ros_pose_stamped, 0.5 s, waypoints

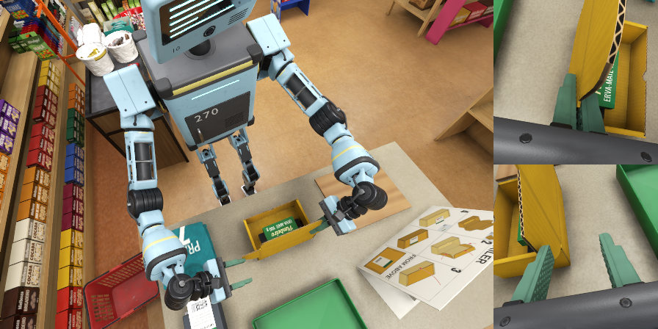R 618 -167 153, 10 85 -52, 99 -12 0, 50. L 613 89 182, -8 -70 -71, -99 11 0, 2. Base. Camera 719 -142 951, -48 17 -86, 45 89 -8
right_pose: {position: {x: 0.6185, y: -0.1674, z: 0.1531}, orientation: {x: -0.652, y: -0.580, z: -0.366, w: 0.323}}
right_gripper: {position: 0.0499}
left_pose: {position: {x: 0.6130, y: 0.0889, z: 0.1820}, orientation: {x: 0.618, y: -0.687, z: 0.254, w: 0.286}}
left_gripper: {position: 0.0025}
base: {forward: 0.0000, left: 0.0000, turn_left: 0.000}

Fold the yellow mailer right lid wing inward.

right_pose: {position: {x: 0.5874, y: -0.1461, z: 0.1531}, orientation: {x: -0.651, y: -0.580, z: -0.366, w: 0.324}}
right_gripper: {position: 0.0501}
left_pose: {position: {x: 0.6131, y: 0.0891, z: 0.1821}, orientation: {x: 0.618, y: -0.687, z: 0.255, w: 0.286}}
left_gripper: {position: 0.0000}
